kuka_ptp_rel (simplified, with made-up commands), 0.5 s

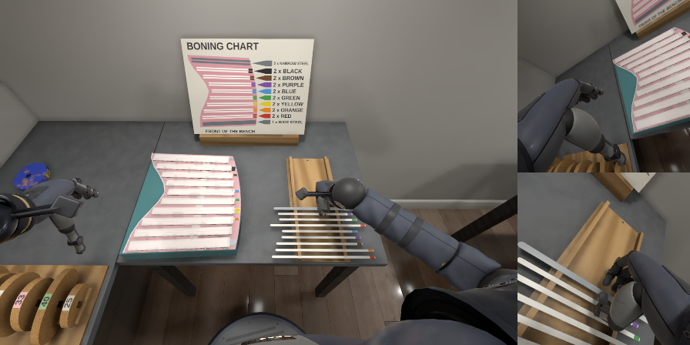R joints 3 43 -29 110 16 -70 52, 440 -282 790, -13 3 -99, 96 -23 -14, 3, tips 17 34 107, 18 60 108, 7 43 74, -10 40 66, -22 40 59. L joints 9 37 1 144 35 -107 30, 401 268 1034, 0 0 -100, -100 0 0, 96, tips 15 12 123, 21 -106 124, 4 -106 125, -13 -107 122, -28 -104 102. Torso joints 765. Base. Head -13 53. Camera 122 -16 1468, 58 -13 -80, -22 -98 0

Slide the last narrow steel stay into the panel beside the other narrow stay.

R: PTP_REL {A1 -0.41, A2 -0.90, A3 -0.51, A4 -2.06, A5 -1.10, A6 1.93, A7 -0.08}
R: GRIP(3.2)
